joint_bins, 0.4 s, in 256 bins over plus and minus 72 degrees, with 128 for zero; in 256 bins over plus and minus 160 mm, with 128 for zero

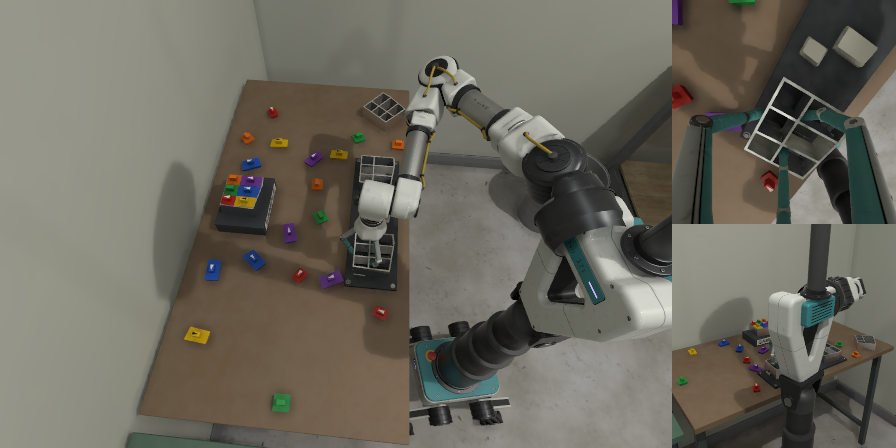R joints 61 75 -88 141 64 -80 -99, 354 -284 929, 0 -1 -100, -98 21 0, 55, tips 0 -40 199, 27 15 199, -27 15 198. Torso joints 473. Base. Camera 503 196 1946, -6 -50 -86, -99 12 0

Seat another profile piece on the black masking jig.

127 129 127 127 127 131 126 58 128 128 128 128 128 128 128 128 128 128 128 128 128
